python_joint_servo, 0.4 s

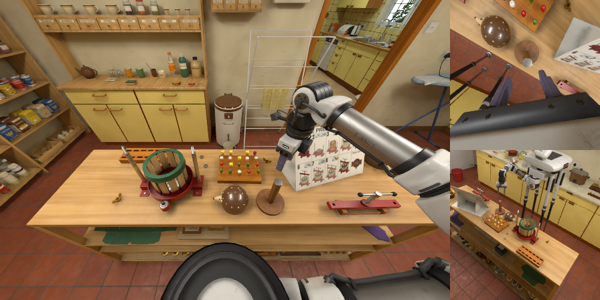R joints 92 105 -74 118 -69 97 -17, 588 -201 287, 0 0 -100, 72 -70 0, 56. Torso joints 671. Base. Head 0 44. Camera 252 0 667, 72 0 -69, 0 -100 0
arm.servo_j([1.607, 1.831, -1.284, 2.054, -1.203, 1.692, -0.290])
arm.gripper.move(0.056)
torso.move(0.671)
base.move(0.000, 0.000, 0.000)
head.move(0.000, 0.768)

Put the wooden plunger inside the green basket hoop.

arm.servo_j([1.620, 1.756, -1.410, 2.111, -1.328, 1.611, -0.273])
